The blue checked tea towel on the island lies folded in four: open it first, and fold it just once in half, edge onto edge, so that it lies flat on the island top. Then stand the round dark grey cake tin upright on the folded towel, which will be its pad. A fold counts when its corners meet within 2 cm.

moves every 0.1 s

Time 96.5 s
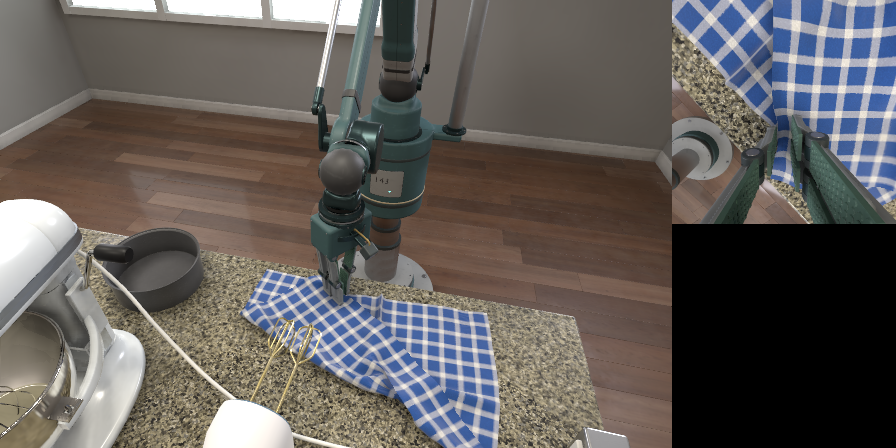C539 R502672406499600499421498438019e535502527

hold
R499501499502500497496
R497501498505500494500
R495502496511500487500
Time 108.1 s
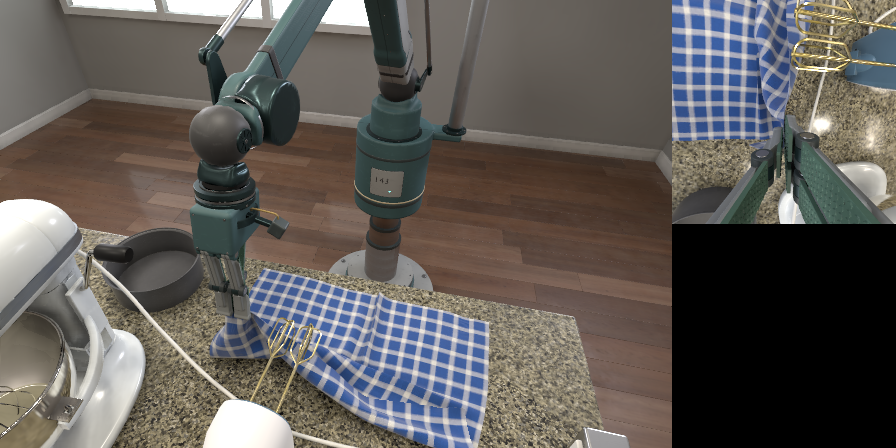C539 R457639369495598481477480405002e519512519

R522489539496500500500
R522495540496500500500
R520502540496500501500
R517509539495500501500
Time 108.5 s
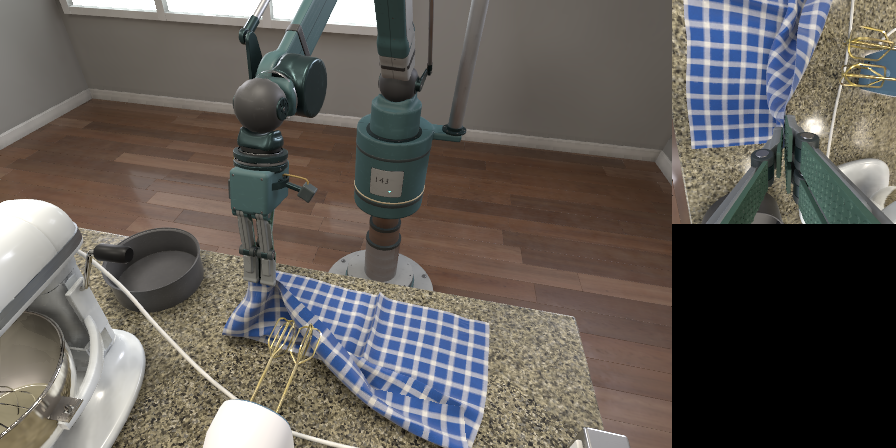C539 R466638387493596473477472407002e527498537

R515516536495500501500
R511522534495500501500
R509526532496500501500
R507528531496499500500
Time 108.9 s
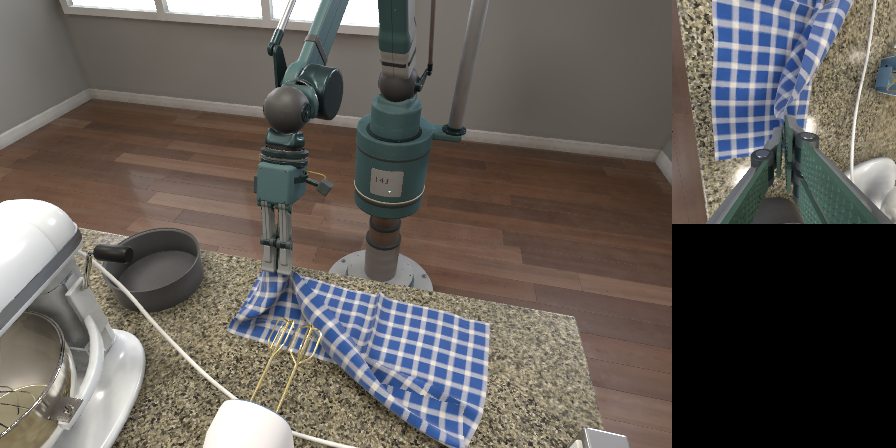C539 R471648402491593463478462410002e531492549

R506526527496499500500
R505522524497500500500
R504514516499500501500
R502506506500500500500
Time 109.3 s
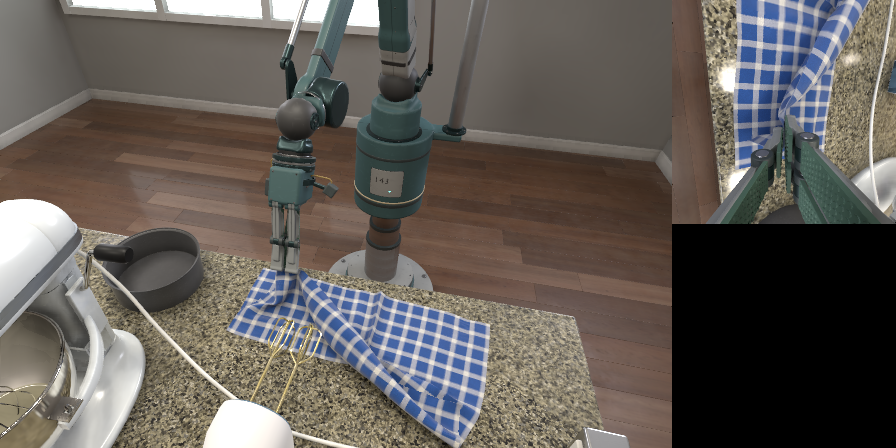C539 R473656410490590458479457412002e532491552

hold
hold
hold
hold
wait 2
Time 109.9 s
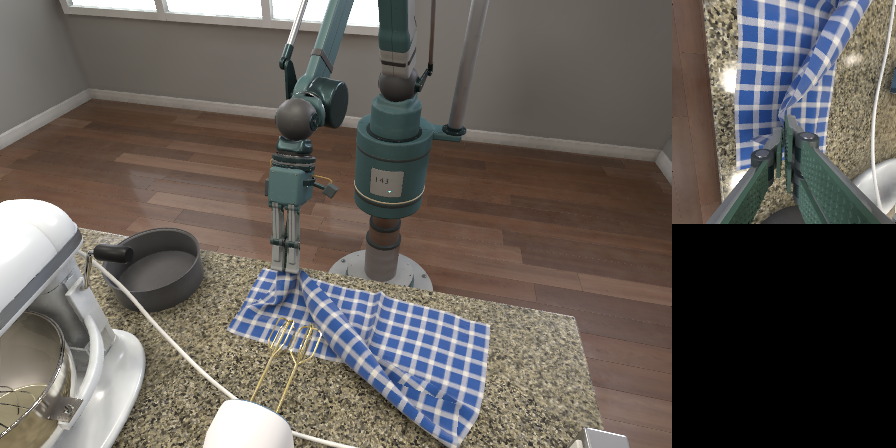C539 R474656410491591459479458412002e532491552

R495491500499503501500
R490483500497505501500
R485481503496504501500
R480486505495503502500
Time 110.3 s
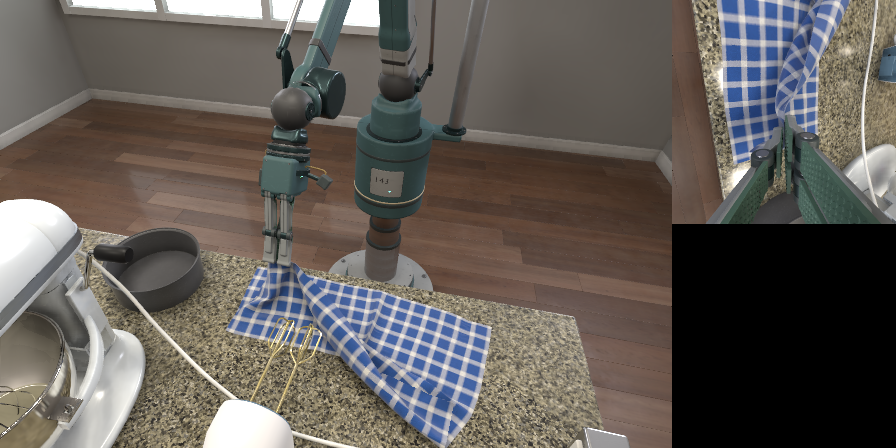C539 R469650411487589456474455415002e533489556

R478491506495502502500
R480496505496501502500
R489499503
R497499502499501501500
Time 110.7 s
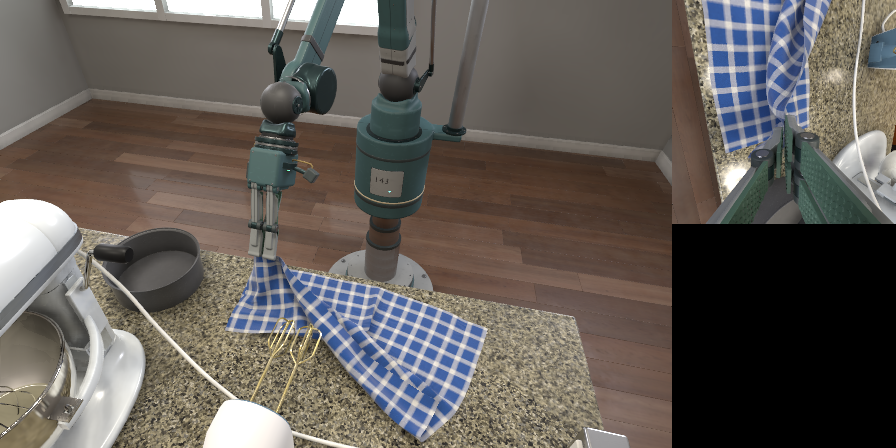C539 R462648413486587452474450417002e532489559

R500500500
hold
hold
hold
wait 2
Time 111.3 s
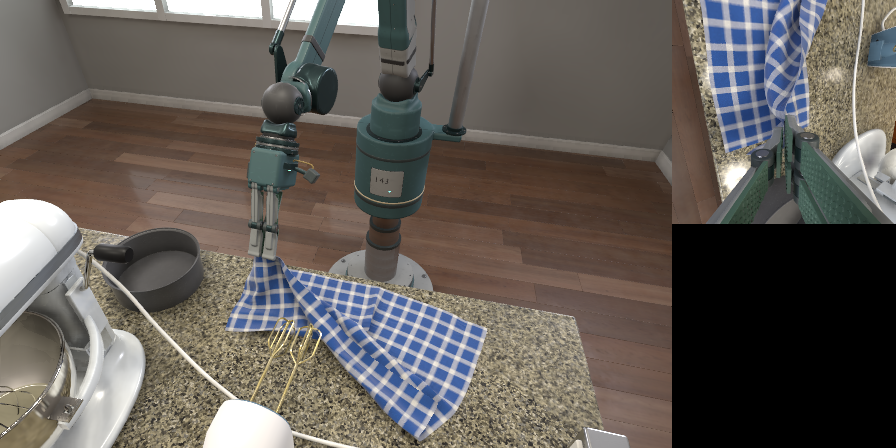C539 R462648413485587452474450418002e532489559

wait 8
R500501502500499500500
R499510508500495500500
R499519515500491500500
R499524517499492500500
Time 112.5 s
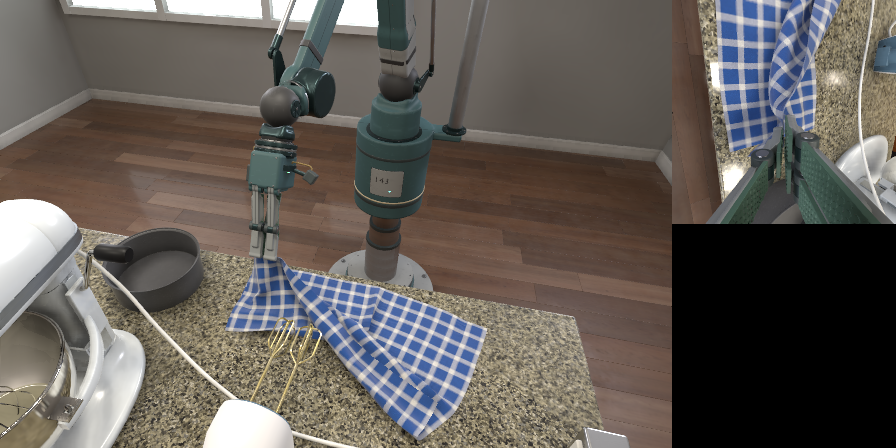C539 R462652416488586451480449416002e530489558

R500524516500495500500
R503524513501497500500
R506522510501499499500
R509520508
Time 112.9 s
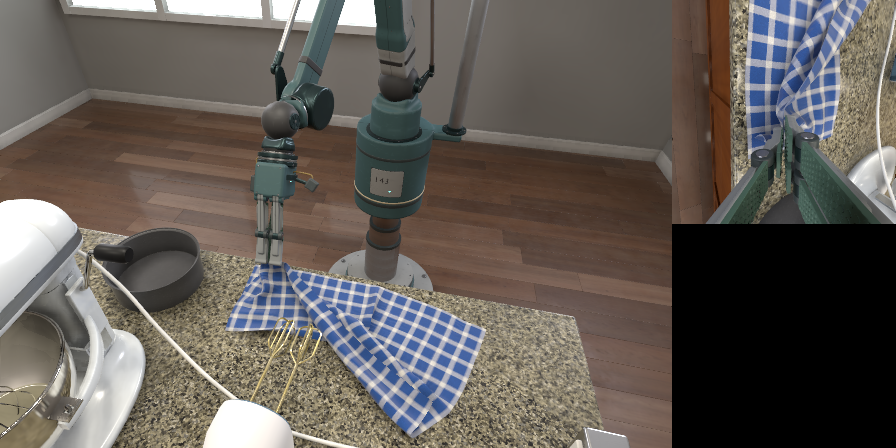C539 R463663422490585449484448416002e527491555

R512518505
R515517503502500500500
R516515502
R511508501502499499500
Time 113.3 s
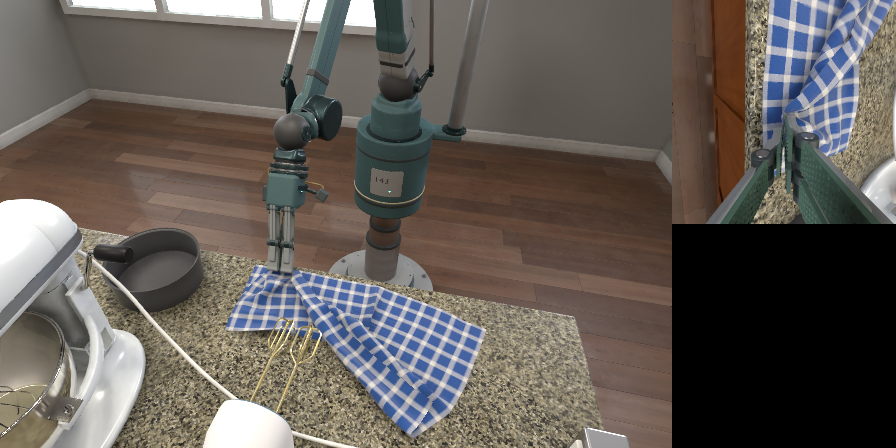C539 R469670424490586450484449416002e526492551

hold
hold
R499500500500500500500
hold
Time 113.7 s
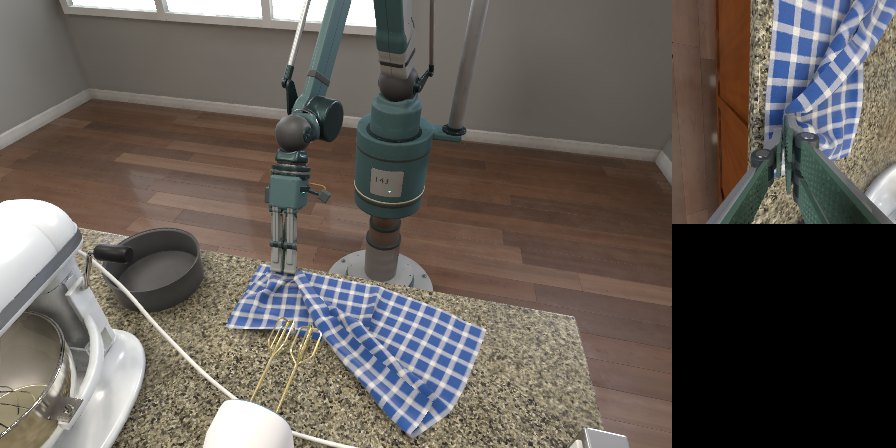C539 R470671424491587451484450415002e526492551

hold
hold
R505500499
R510500498
R512500497
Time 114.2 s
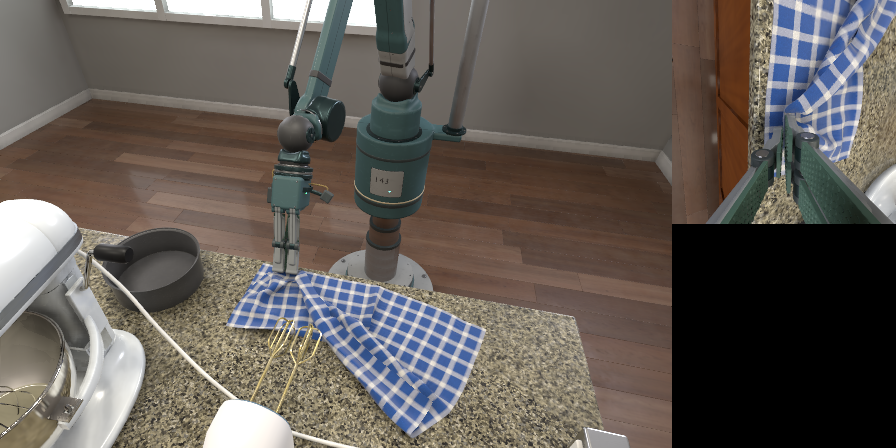C539 R472671423491587451484450415002e527492551

R511500498500500500530
hold
R502500500
hold
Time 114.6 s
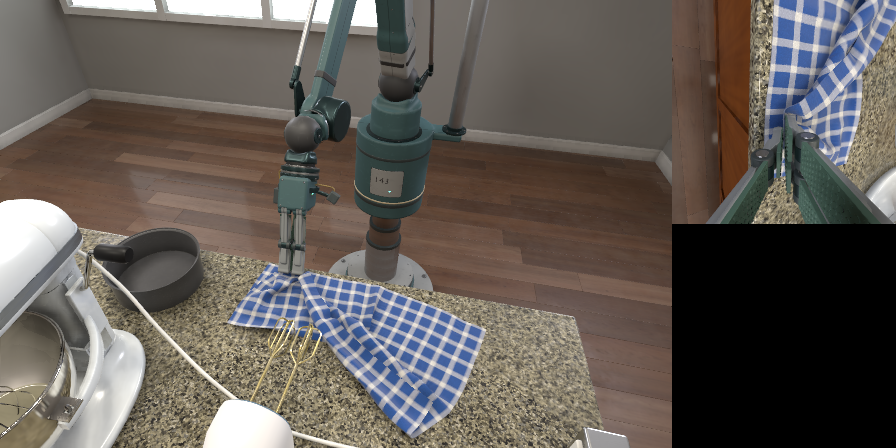C539 R475671423490587451484450415002e528492551

hold
hold
hold
R500501500500500500497
hold
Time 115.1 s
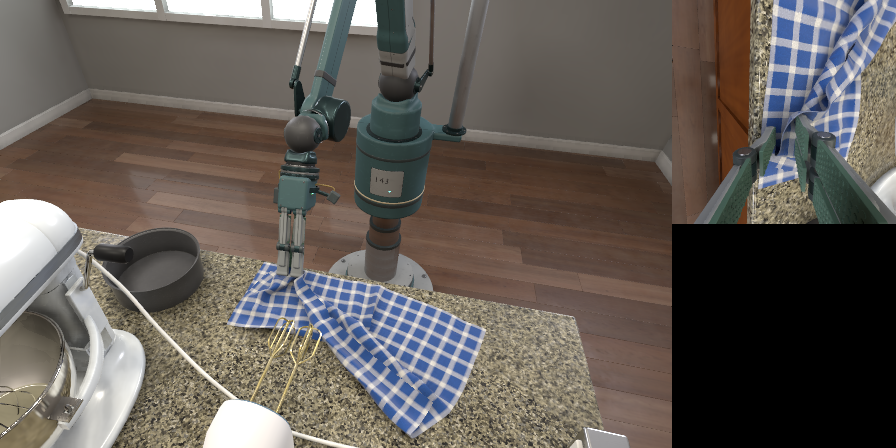C539 R475671423491587451484450415031e528492551

R500501500500500500509
hold
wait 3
R500501500500500500490
R500501500500500500510
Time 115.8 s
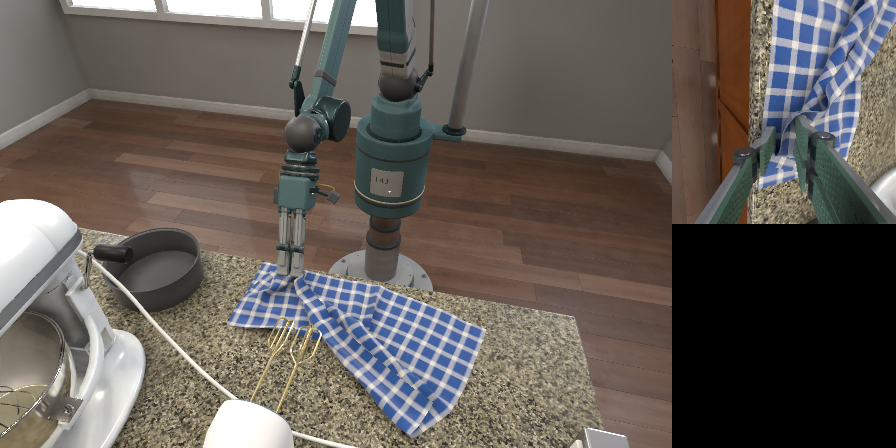C539 R475671423491587451484450415030e528492551

hold
hold
R500501500500500500497
hold
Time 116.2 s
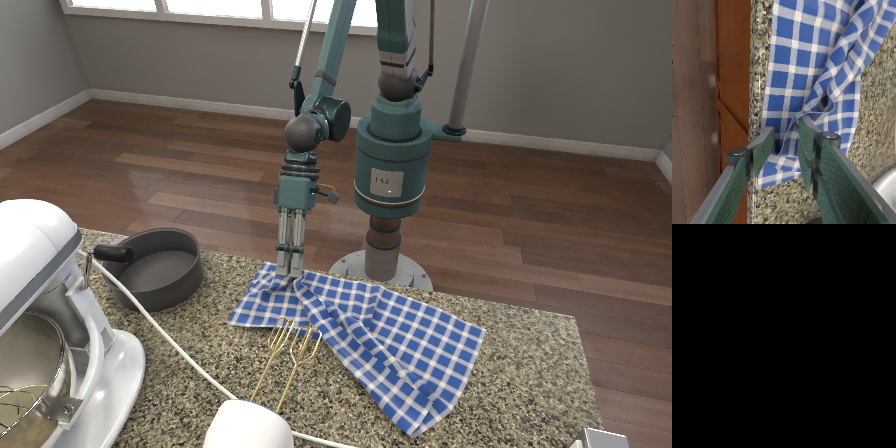C539 R475671423491587451484450415039e528492551

hold
hold
hold
hold
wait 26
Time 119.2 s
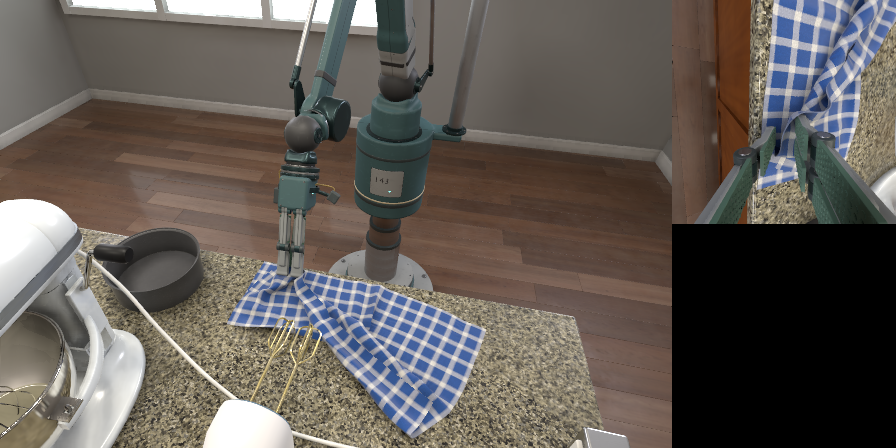C539 R475671423491587451484450415030e528492551

R500499501
R501491509
R502482517501500499500
R500478516507501498500
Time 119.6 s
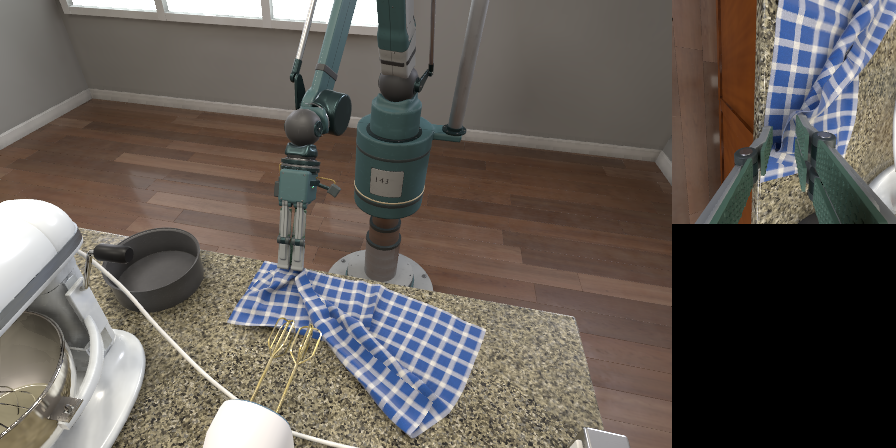C539 R475666427491587452484451414031e531490556

R495481507514501497503
R491488495522502496500
R487494487527503495500
R487498482526503495500
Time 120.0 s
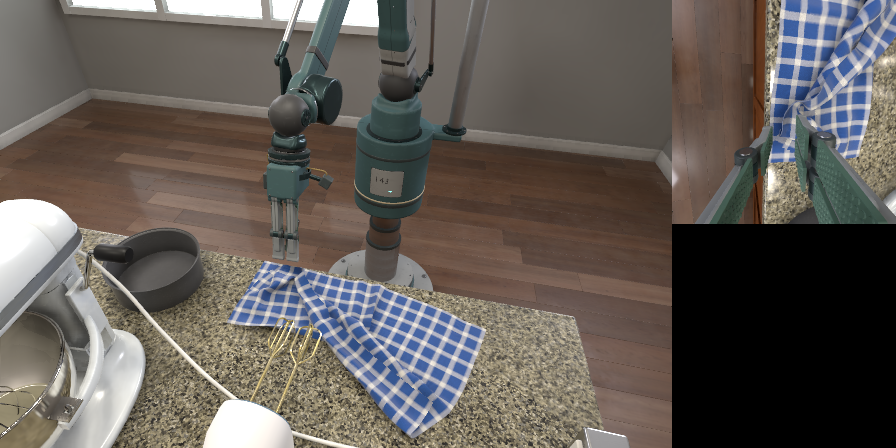C539 R472661426496598479479479405032e530491552

R490498486522502496500
R495499492513501498500
hold
hold
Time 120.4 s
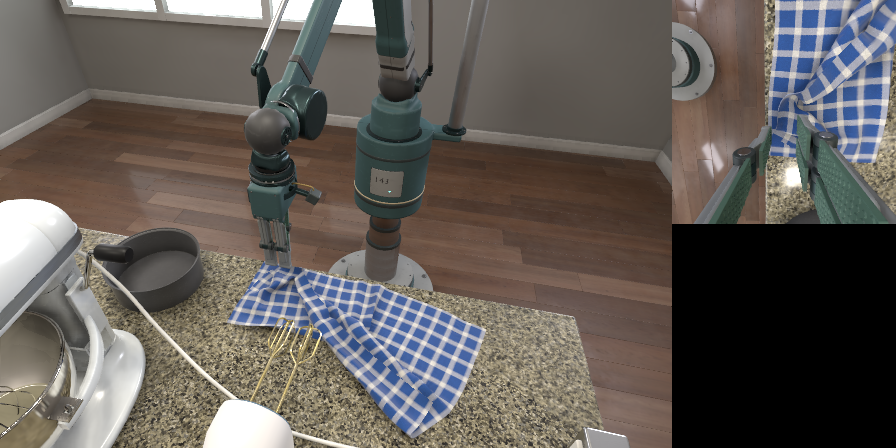C539 R469660423500600501477501403034e525497540

hold
hold
hold
R507491493
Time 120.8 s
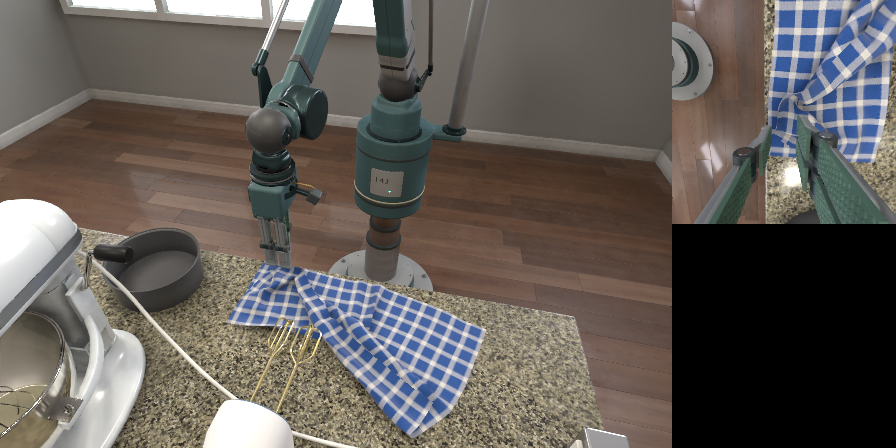C539 R469660423500600500477500403034e525497540

R517481485
R527474476
R532472469500501500500
R536479463500504499500
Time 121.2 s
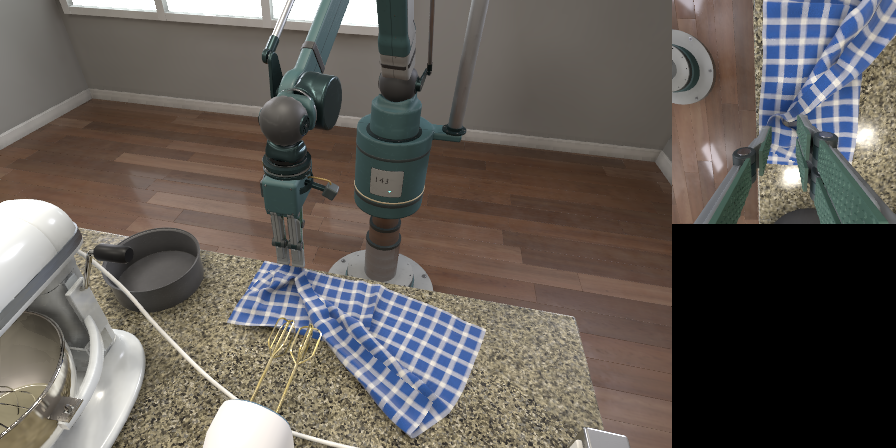C539 R480649413500600501476501403034e530496540

R537490458499508499500
R538498454499509500500
R538501454499509500500
R537502453498509499500
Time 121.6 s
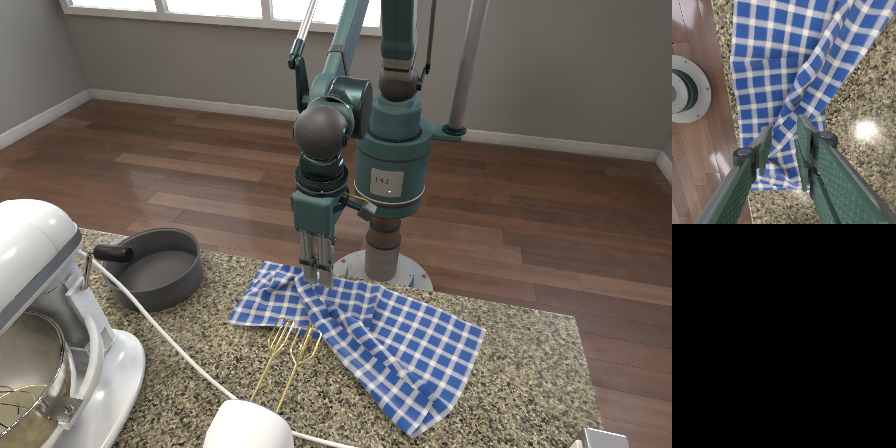C539 R496647394499600502464501407034e535501530

R538502453498510499500
R538502453498510499500
R537503453498509499500
R537503453498509499500
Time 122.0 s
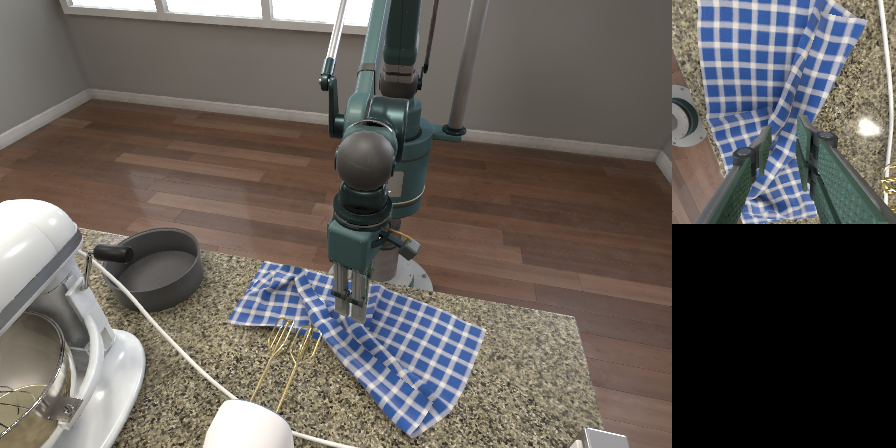C539 R512647373499600502451501413034e539509516

R538503453498509499500
R538502453498509499500
R536504455498509499500
R530514462498508500500
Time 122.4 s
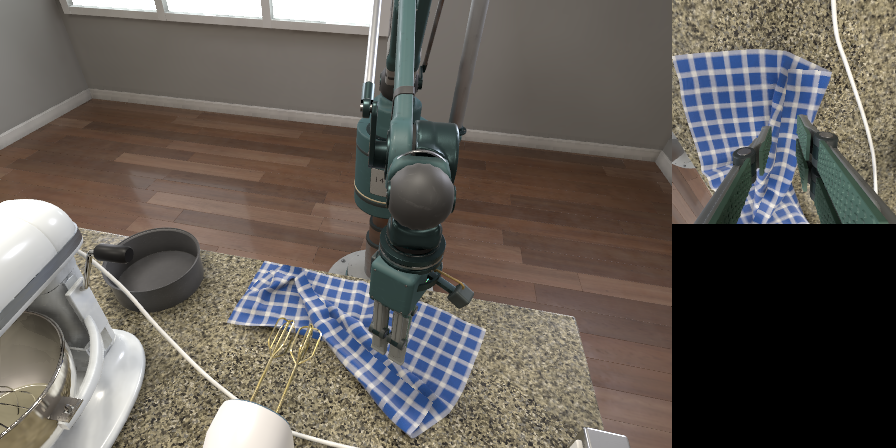C539 R528648353500600502439501421034e544520502

R523525472498506500500
R512530485498503499500
R503528495
R500516500
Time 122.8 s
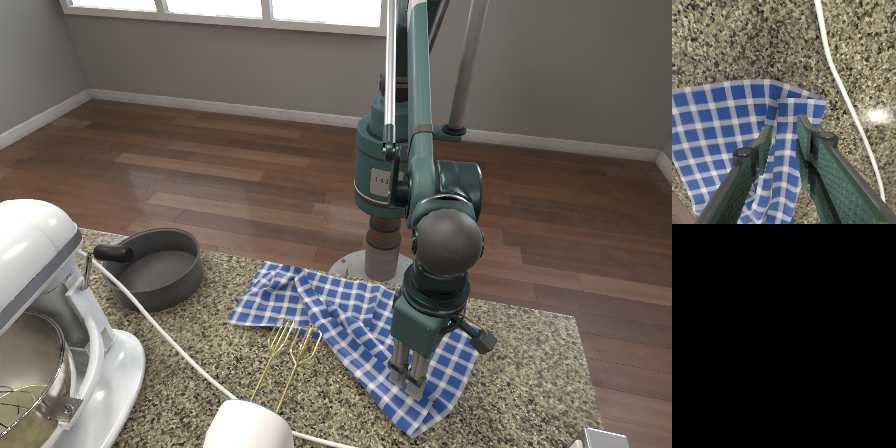C539 R534660346500600501435501424034e547528494

hold
hold
R500500499
hold
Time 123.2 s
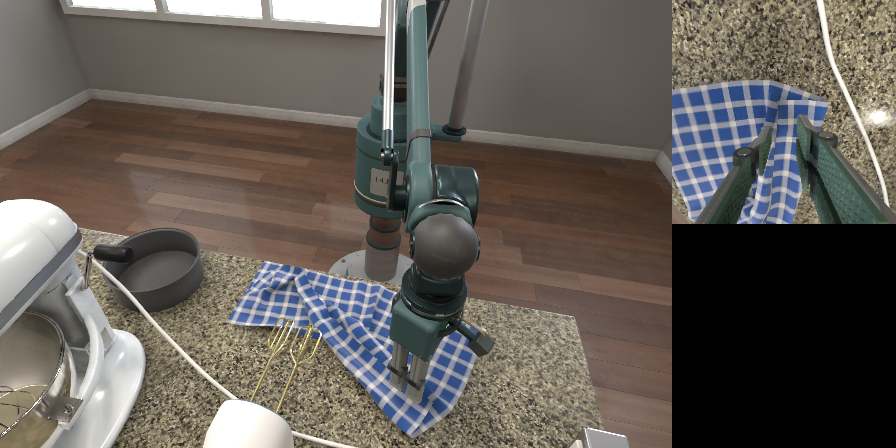C539 R534661345500600500435500424034e546528494

R500500500
R501505499
R503515497501501499500
R504521496502501498500
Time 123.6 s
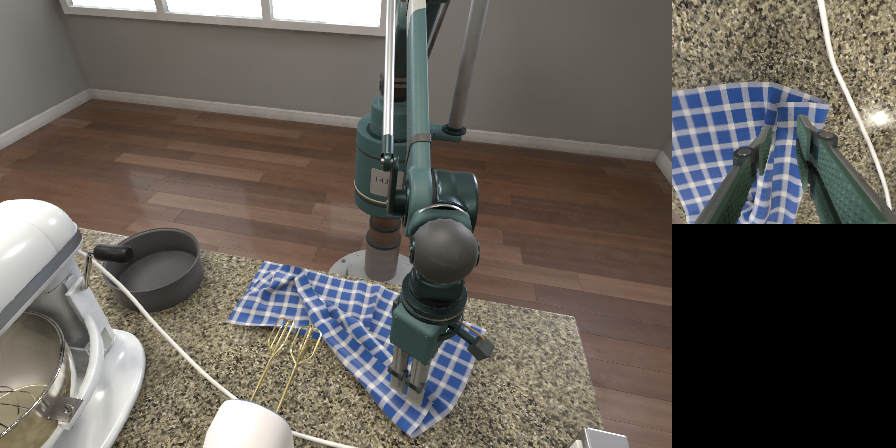C539 R535664345501600501435501424034e546530492

R503518498502501498500
R502514499
R501512499
R500508500
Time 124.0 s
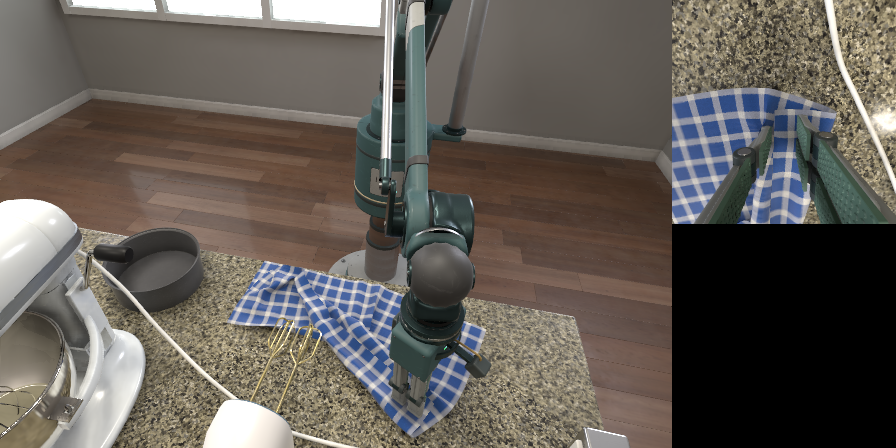C539 R536671344502600502434503425034e546534489

hold
R500501500
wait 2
R500501500500500500496
R499502499500500500490
hold
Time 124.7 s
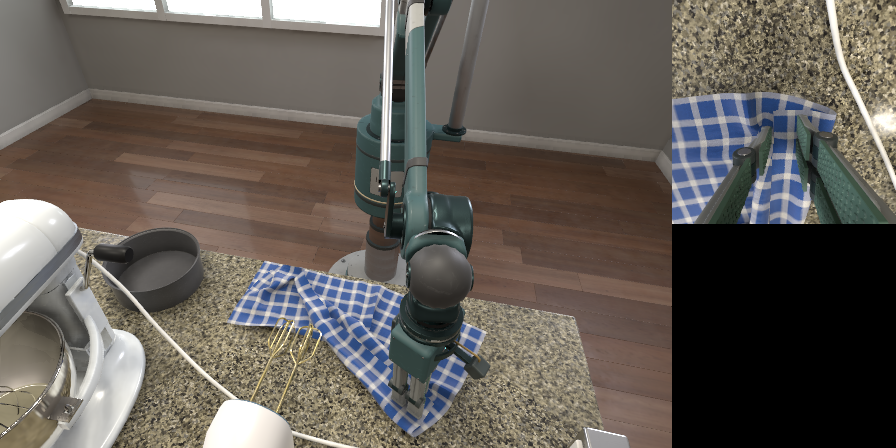C539 R536672344503600502434503425034e546534489

hold
hold
hold
hold
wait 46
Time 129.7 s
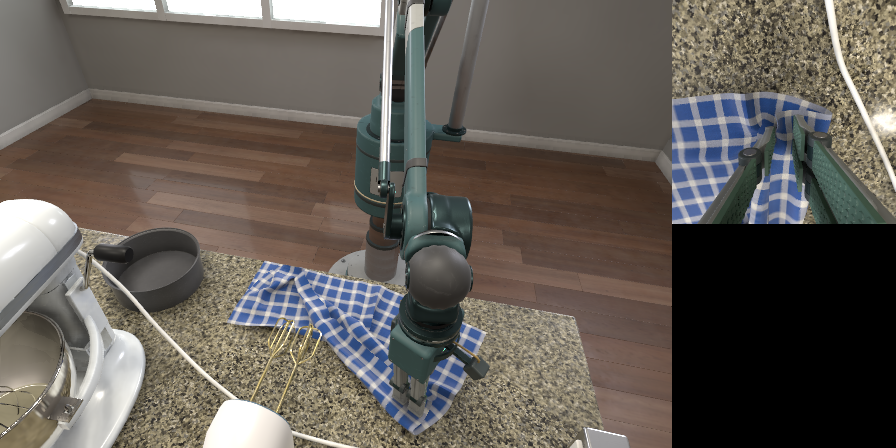C539 R536672344502600502434503425024e546534489

R499501499505500497500
R498501498509500493495
R497501496511500490500
R497502496512500490490
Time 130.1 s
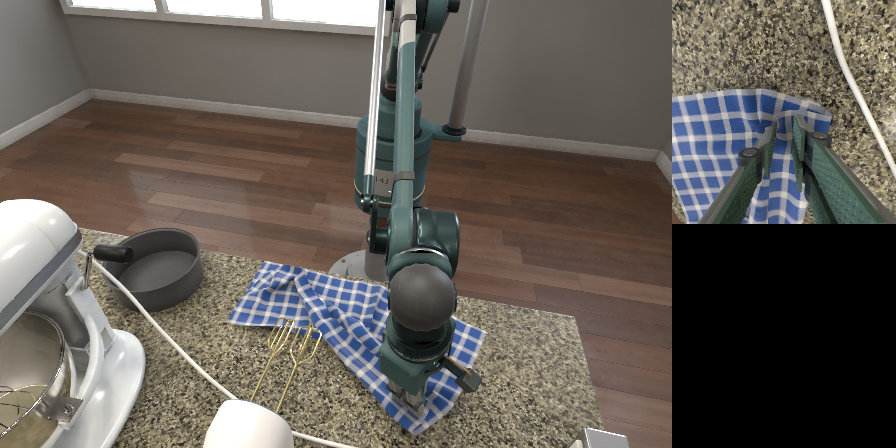C539 R535671343513598514435519426024e543542483

R497503497508500493490
R500503499503500497490
hold
hold
hold
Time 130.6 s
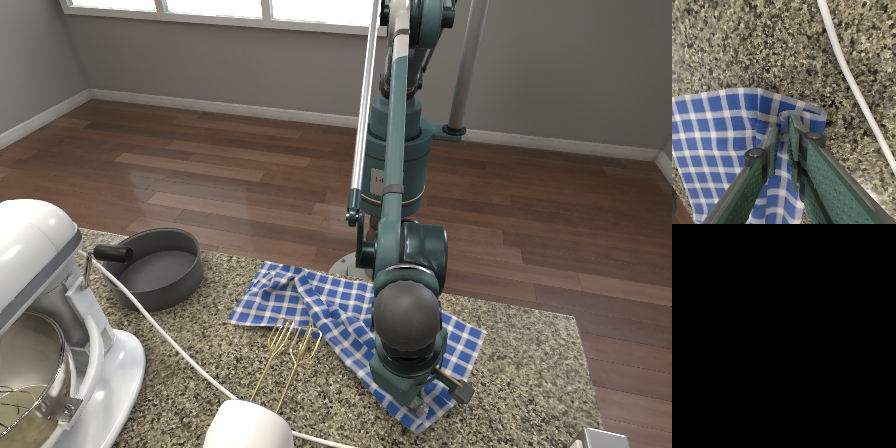C539 R535672342517597519436525427013e540548479

R500502500
hold
hold
hold
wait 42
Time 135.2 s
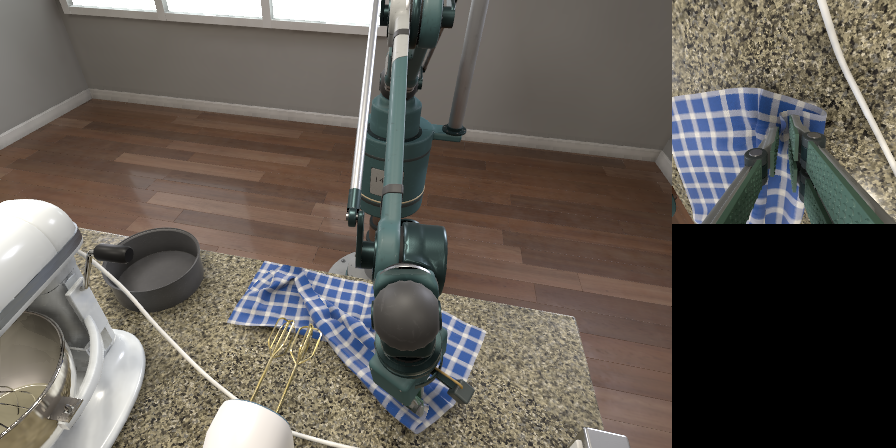C539 R535672342517597519436525427013e540548479

R503495500497500503508
R506488499493500507521
R510487499488500511500
R510492498485500513500
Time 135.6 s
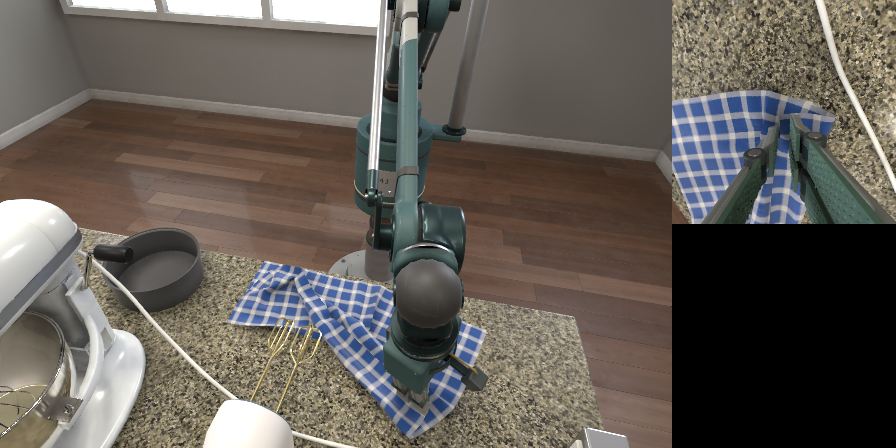C539 R537668342508599509434512426022e544539485

R507494500490500509500
hold
hold
R501500500
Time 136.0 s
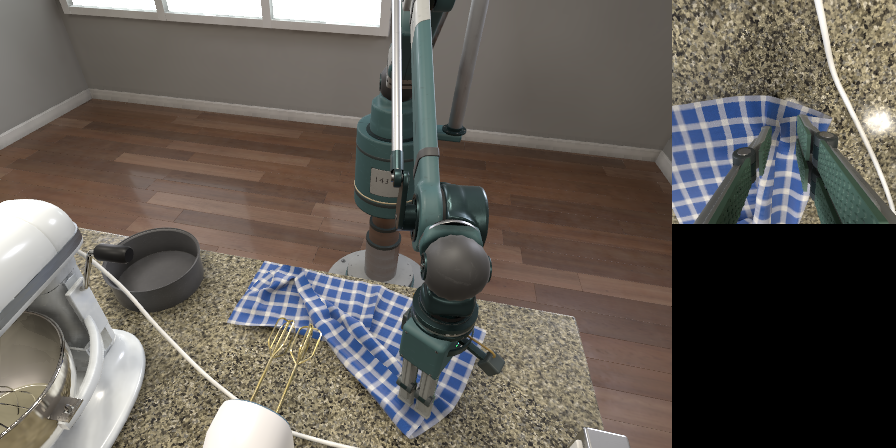C539 R539667342500600500434500425034e548533490

hold
hold
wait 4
R499501500
hold
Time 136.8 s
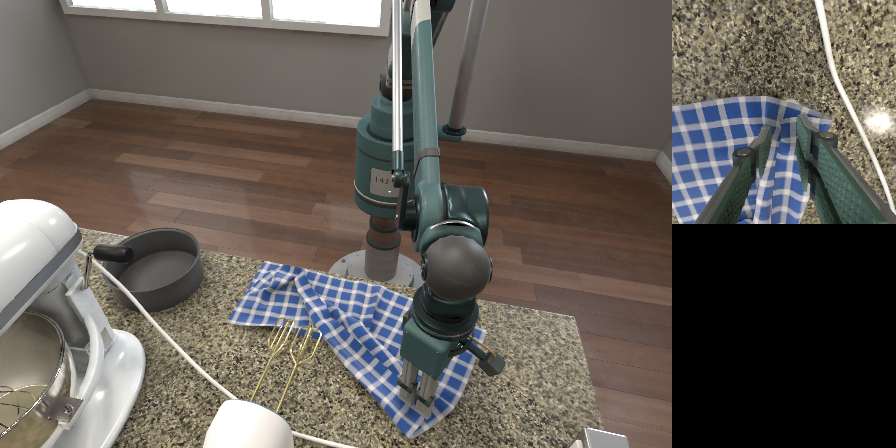C539 R539667342500600500434501425034e548533490

hold
hold
R499505498500497499500
R499511496501494499500
